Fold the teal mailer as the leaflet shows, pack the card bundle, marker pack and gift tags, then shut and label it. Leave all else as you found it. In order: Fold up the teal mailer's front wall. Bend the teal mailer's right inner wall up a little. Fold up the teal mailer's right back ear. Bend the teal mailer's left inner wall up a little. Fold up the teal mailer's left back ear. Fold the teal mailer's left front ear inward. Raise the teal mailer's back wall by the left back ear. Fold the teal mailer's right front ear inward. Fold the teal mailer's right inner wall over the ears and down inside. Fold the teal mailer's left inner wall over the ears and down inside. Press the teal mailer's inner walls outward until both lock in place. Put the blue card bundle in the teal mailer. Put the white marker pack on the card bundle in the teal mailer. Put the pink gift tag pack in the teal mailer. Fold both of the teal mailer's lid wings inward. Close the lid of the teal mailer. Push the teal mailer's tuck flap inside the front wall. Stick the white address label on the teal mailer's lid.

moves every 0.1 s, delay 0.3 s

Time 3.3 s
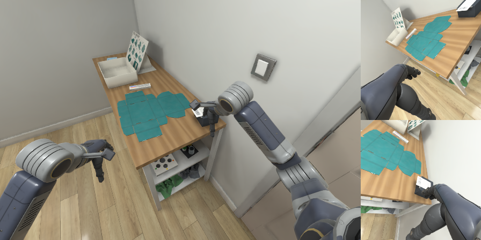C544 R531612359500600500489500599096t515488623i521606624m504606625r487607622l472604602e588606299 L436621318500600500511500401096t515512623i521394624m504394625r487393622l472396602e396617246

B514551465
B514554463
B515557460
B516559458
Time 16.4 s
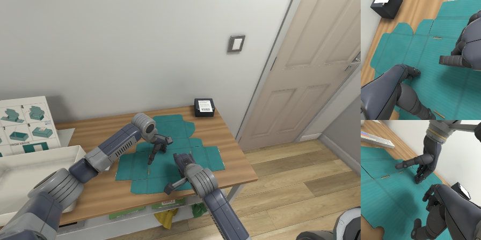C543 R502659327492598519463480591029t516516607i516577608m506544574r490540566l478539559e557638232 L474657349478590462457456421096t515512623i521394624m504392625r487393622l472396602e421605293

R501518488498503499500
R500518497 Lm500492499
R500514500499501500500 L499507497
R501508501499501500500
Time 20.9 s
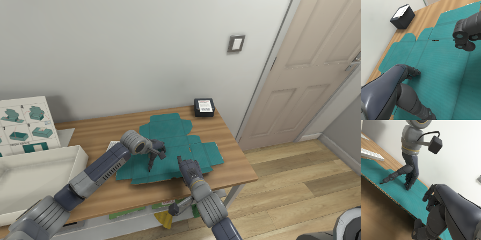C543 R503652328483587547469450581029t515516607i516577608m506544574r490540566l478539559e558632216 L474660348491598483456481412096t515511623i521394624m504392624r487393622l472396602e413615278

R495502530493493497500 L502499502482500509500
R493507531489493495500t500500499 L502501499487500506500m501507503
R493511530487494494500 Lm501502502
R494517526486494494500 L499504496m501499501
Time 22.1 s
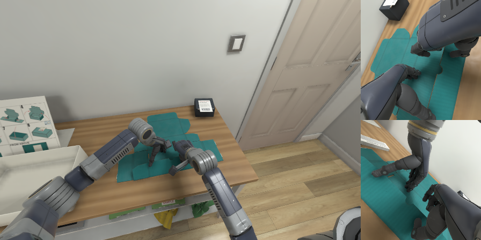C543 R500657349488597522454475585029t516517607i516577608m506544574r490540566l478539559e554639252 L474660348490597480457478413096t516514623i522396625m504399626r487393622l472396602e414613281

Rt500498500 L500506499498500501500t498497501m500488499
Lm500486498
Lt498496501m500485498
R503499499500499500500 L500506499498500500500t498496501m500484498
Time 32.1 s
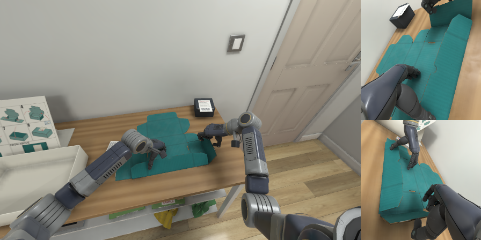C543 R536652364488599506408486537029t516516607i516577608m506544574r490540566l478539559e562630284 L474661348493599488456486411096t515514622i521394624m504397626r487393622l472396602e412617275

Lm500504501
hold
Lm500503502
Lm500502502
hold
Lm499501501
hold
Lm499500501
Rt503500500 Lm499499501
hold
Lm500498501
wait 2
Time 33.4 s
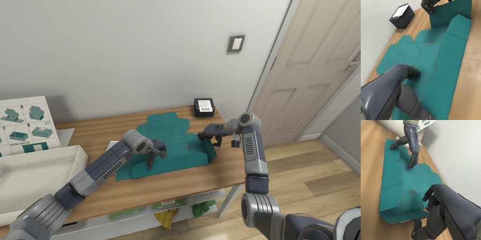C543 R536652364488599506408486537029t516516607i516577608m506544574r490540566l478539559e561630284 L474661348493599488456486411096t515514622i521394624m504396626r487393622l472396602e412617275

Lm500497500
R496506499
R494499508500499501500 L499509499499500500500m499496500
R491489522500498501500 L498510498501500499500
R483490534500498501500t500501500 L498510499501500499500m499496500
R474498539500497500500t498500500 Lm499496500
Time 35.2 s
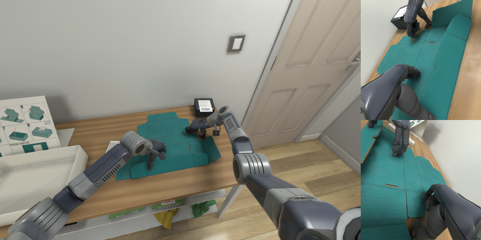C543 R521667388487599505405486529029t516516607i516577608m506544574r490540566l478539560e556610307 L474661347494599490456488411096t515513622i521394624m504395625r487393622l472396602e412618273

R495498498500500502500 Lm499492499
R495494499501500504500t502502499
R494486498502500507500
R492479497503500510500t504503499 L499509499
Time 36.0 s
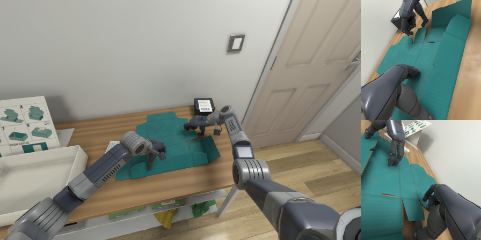C543 R517656388470595511409469527029t513516607i516577608m506544574r490540566l478539559e556614303 L473661347494599490456488411096t514513622i521394624m503393625r487393622l472396602e411618273

R475494492502500509500 Lm501495500
R471500492499501501500t504498500e493509490 Lt500495501m501497500
R470507493497502495500 Lm501498500
R471513494496504492500t503495501 Lm501500500
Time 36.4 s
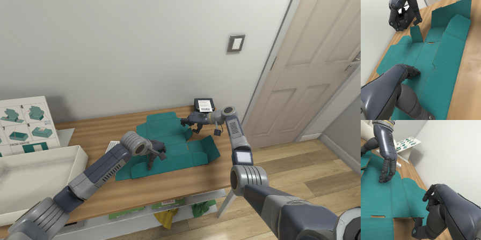C543 R509649386457589515415455526025t516520605i516577608m506544574r490540566l478539560e553618300 L473661347494599490456488411096t515513622i521394624m504390625r487393622l472396602e412618273

R474512496497505491500t500496501 Lm501501501
R477515497497506490500
R481519498496506490500t498497501 Lm500502501
R485522498496506490500t498499500 Lm500503501
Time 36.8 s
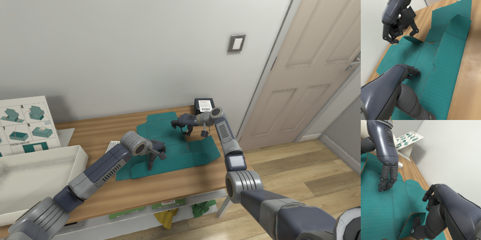C543 R498653383468594512411466532028t520517606i516577608m506544574r490540566l478539560e550620297 L474661347494599490456488411096t516513622i521394624m505389624r487393622l472396602e412618273

R490518499497504492500t498499500 Lm500504501
R496509500498502496500 Lt498494501m500504501
Rt499500500 Lt498494501m500505501
Rt499501499 Lm500506501
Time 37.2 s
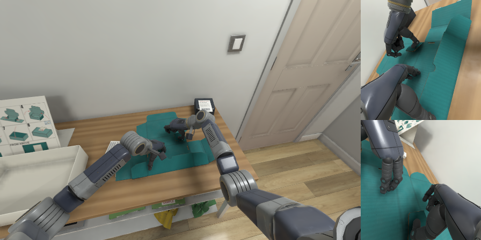C543 R491662382483598508411481541030t517515607i516577608m506544574r490540566l478539560e546620297 L474661347494599490456488411096t516513622i521394624m504390625r487393622l472396602e412618273

Rt499501499 L500508500496500501500m500506502
Rt499501499 L501505501491499504500m500507502
L502502502486498506500m500508502
L502501503483498507500m500508503
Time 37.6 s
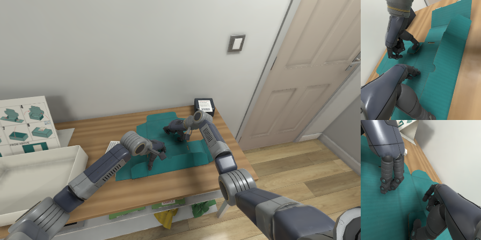C543 R491662383484598508411482541029t516516607i516577608m506544574r490540566l478539560e546620298 L474661348493599487457485411096t516513622i521394624m504390624r487393622l472396602e412617274

R503490501500500499500 L502501502482498508500t497497501
R508470501499500497500 L502501501482498509500m500506503
R511457496498500496500 L502501500481498509500
R513457488497500495500 L501502500481497508500
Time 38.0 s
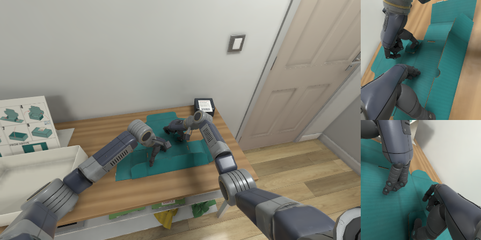C544 R492661382485599508411483541029t516517607i516577608m506544574r490540566l478539560e546619297 L475658349486594470461467414096t515510622i521394624m504394624r487393622l472396602e417610286

R513464477497500495500 L501493497486498506500m499505503
R511472465497500495500 L499477493495500502500t501501500m499502502e501487508
R508482467498500496500 L495464492505502497500t502503500m499498500e482492497
R503492482 L488465490512503494500t502504499m500496498
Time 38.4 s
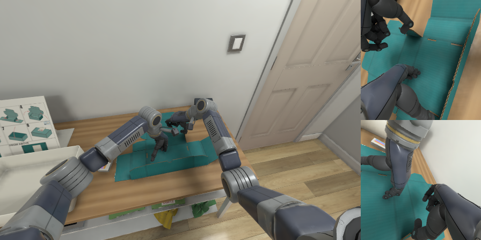C544 R497643377491600505410490542029t516517607i516577608m506544574r490540566l478539560e548619297 L476655349479584451468446422096t513508623i521394624m504398627r487393622l472396602e426602296

R500498494 L488477491511502495500t501503500m500495498
L494491496505501497500
hold
R501501500
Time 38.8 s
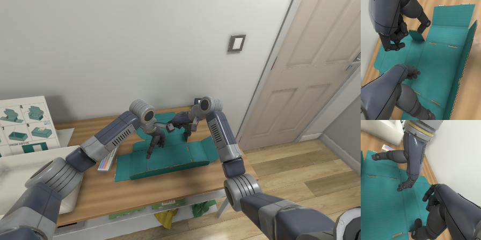C544 R500638369495600503410494542029t516517607i516577608m506544574r490540566l478539560e550622294 L473642347483592464462460417096t515512623i521394624m504395626r487393622l472396602e416602291

R501500499
hold
hold
R499500498
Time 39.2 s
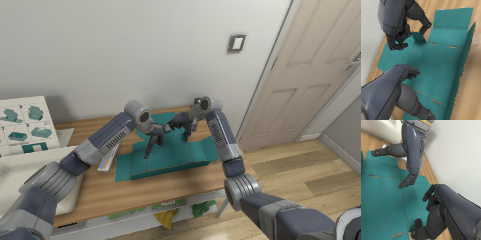C544 R500639368495600503410494542029t516517607i516577608m506544574r490540566l478539560e550622294 L472642346484592464461460417096t515513623i521394624m504394625r487393622l472396602e415602290

hold
hold
hold
hold
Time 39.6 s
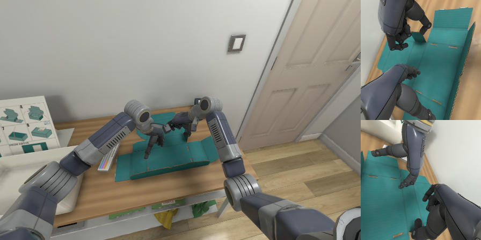C544 R500639368495600503410494542029t516517607i516577608m506544574r490540566l478539560e550622294 L472642346484592464461460417096t515513623i521394624m504394625r487393622l472396602e416602290

L498499498501500500500
L487496494507501497500
L475492489513503494500
L470491487515503493500
L471493487514503493500e476519456
L483496492509502495500e486511472
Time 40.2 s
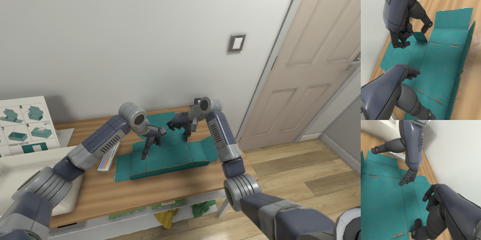C544 R500639368495600503410494542029t516517607i516577608m506544574r490540566l478539560e550622293 L465640344488597477457474414096t515513623i521394624m504394625r487393622l472396602e409606282

hold
hold
hold
hold
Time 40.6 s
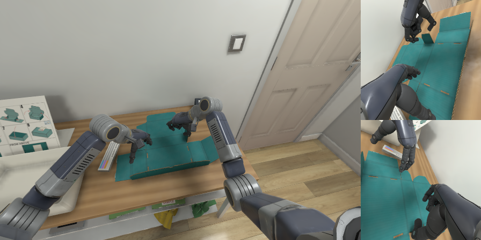C544 R500639369495600503410494542029t516517607i516577608m506544574r490540566l478539560e550622294 L459639342494599488454487412096t515513623i521394624m504394625r487393622l472396602e403612270

hold
hold
R501499499
hold
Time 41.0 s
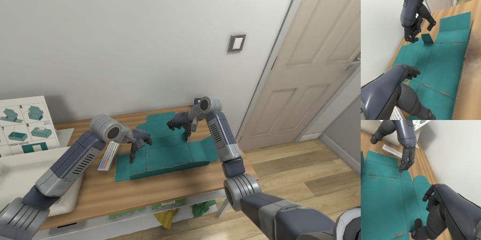C544 R500639368495600503410494542029t516517607i516577608m506544574r490540566l478539560e550622294 L459639342494599488454486412096t515513623i521394624m504394625r487393622l472396602e403611270

hold
L500499498
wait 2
L501500499
hold
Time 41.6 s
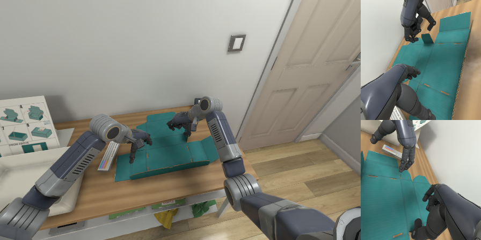C544 R500638368495600503410494542029t516517607i516577608m506544574r490540566l478539560e550622294 L459639342494599488454486412096t515513623i521394624m504394625r487393622l472396602e403611270

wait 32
Rt501499502i499502503
Rt502494510i498509511
Rt501485516i498520516
Rt499476514i500524512
Rt499478507i501514505
Rt500486500i501507499
Rt499495499
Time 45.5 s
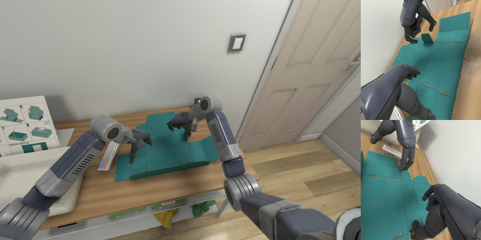C544 R500639368495600503410494542054t517502623i514598624m506544574r490540566l478539560e550622294 L459639342494599488454486412096t515513623i521394624m504394625r487393622l472396602e403611270

hold
hold
hold
hold
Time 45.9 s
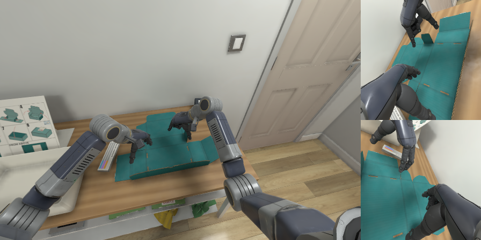C544 R500639368495600503410494542069t515488623i515601625m506544574r490540566l478539560e550622294 L459639342494599488454486412096t515513623i521394624m504394625r487393622l472396602e403611270

Li499500500m500509500r500502501
Li497500500m500530494r500525500l501510505
Li495500500m501553474r501555484l504540505
Lm502551453r502560458l507562484
Lm503530457r502538446l506552457
Lr502513462l503525456
Ll500503473
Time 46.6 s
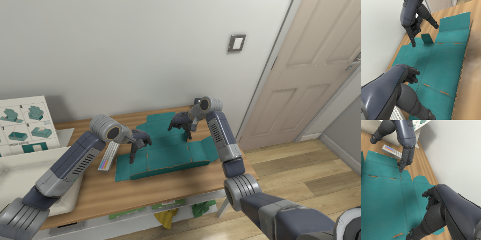C544 R500639368495600503410494542069t515488623i515601625m506544574r490540566l478539560e550622294 L459639342494599488454486412077t515513623i516394624m505447600r488447605l476437607e403611270

Lr500500496l500500493
R500501494 L499499498t500490502i499505502r500500498l500499496
R499505476499499499500 L491501496501500500500t500484501i499512502
R498511461499498498500 L483502493502501499500t500485499
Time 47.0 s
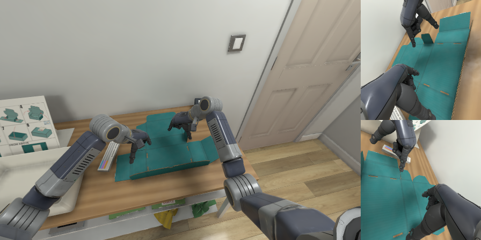C544 R500639368495600503410494542069t515488623i515601625m506544574r490540566l478539560e550622294 L459639342494599488454486412073t515513623i516394624m506456575r490460568l478462562e403611270

R498522461499498498500 L480502490503501499500t500489494i500512496
R498532470499498498500 L480502490503501498500t500490488i500510492
R499538484499498498500 L481503492503501498500t501489485i501512485
R500537494499498499500 L481503492503501498500t500495491i501510486
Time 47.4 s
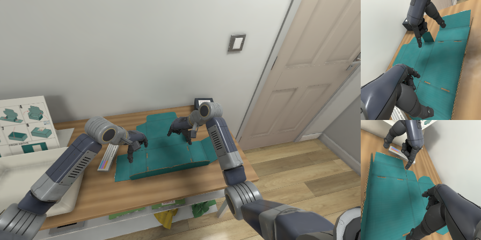C544 R499644355497600501409497540069t515488623i515601625m506544574r490540566l478539560e551629284 L453640339494599490453489412048t515495622i515408625m506456575r490460566l478461560e401614263

R501529498 L480504492503501498500t500496493i500503492
R501521498 L481505493503501498500t499500499i499499501m500500499e498505478
R501516498 L482507495504502498500t500494498i500504501m500500498r500500499l501500499
R501513498 L482509497504502499500t500499500i500501499m500500499r500499500l501500500
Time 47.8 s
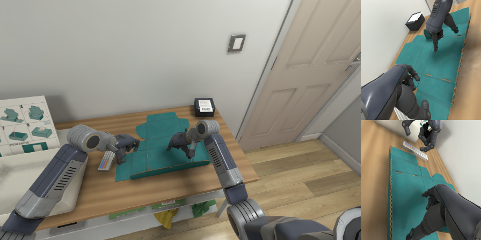C544 R499660351499600500408499538069t515488623i515601625m506544574r490540566l478539560e552633276 L444641336498600495452495413032t516486609i516422609m506456575r490460566l478461560e400618252

R501507499 L484513500503501499500t501494499i501506497m500500499r500500499l501500499
Ri500506498 L486515503503501498500t501490498i502510496m500500497r500500497l500500497
L488516505503501498500t501486496i502514495l500500497
Ri501507497 L488517506503501498500t500505500i500496500m500500502r500500501l500500501
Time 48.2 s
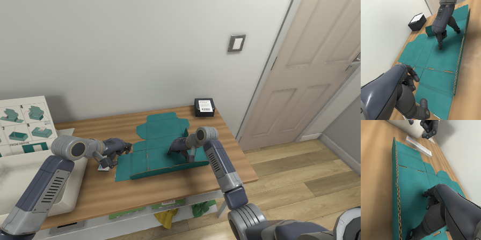C543 R499664352499600501408499538070t515487623i515601625m506544574r490540566l478539560e552634276 L436646336500600501449501414027t516482608i516423609m506456573r490460566l479461559e401621245

Ri501506498 L489517505504501498500i499490501l500500502
Ri501505498 L489516505504501498500
L490516504503501498500l500500501
Rt500502501 L492518504503501498500
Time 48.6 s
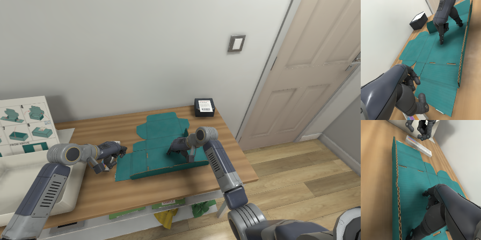C544 R499664351499600501408499538072t515487623i515604624m506544574r490540566l478539560e552634276 L431654338504600506448507415023t516479607i517426608m506456574r490460565l479461559e404624241

L495519503503501499500e504503496
L497519502502501499500
L500517501
Rt499503501 L502514500501500500500
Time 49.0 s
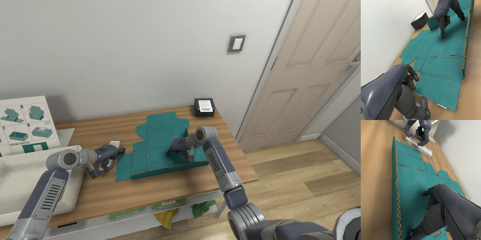C544 R499664351500600501408499538073t515487623i515606624m506544574r490540566l478539560e552634276 L427662340507599511447513416029t516483607i516422607m506456574r490460566l479461560e406626239

L505507500
L506501501
L508501501
Rt500503501 L508501501
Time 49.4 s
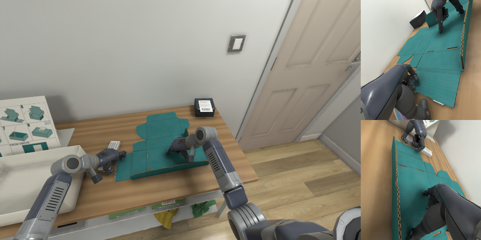C543 R499664352500600501408499538073t515487623i515606624m506544574r490540566l478539560e552634276 L427667341507599512447514417029t516483607i516422607m506456575r490460566l479461560e408627238

L507501501
Rt500504501 L508500501
L508496501
L508491501t502499499
